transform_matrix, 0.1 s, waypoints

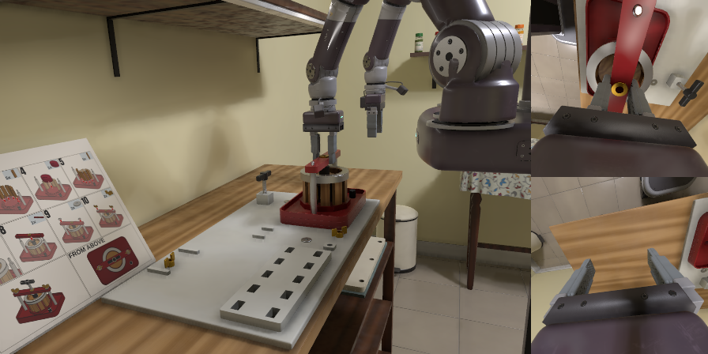R 323 -433 1029, 0 0 -100, 0 100 0, 94. L 388 -74 1007, -1 -1 -100, 100 0 -1, 32. Base. Camera 80 936 1222, 42 -88 -24, -91 -42 -5
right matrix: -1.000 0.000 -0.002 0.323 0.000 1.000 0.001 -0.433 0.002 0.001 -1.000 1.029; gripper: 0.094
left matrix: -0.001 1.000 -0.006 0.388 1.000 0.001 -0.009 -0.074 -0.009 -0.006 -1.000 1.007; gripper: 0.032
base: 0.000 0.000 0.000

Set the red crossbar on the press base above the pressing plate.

right matrix: -1.000 0.000 -0.001 0.323 0.000 1.000 0.000 -0.433 0.001 0.000 -1.000 1.029
left matrix: -0.001 1.000 0.007 0.388 1.000 0.001 -0.010 -0.074 -0.010 0.007 -1.000 1.000; gripper: 0.000
base: 0.000 0.000 -0.001
